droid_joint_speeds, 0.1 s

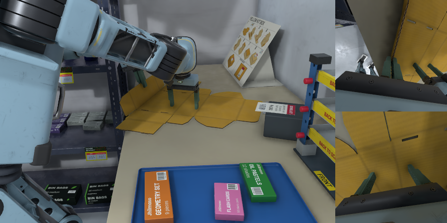R joints 82 -8 -75 44 56 -75 18, 572 55 16, 11 7 -99, -55 84 0, 89. L joints 54 41 -39 101 58 -86 -108, 502 242 65, 17 -24 -96, 53 -79 29, 4. Torso joints 460. Base. Camera -72 -807 454, 50 77 -40, 82 -56 -5

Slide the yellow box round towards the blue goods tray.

[0.01, -0.03, 0.01, -0.06, 0.01, 0.01, -0.03, 0.18, 0.29, -0.24, -0.24, -0.27, -0.11, -0.40, 0.07, 1.00, -0.001, 0.000, 0.000, 0.00]
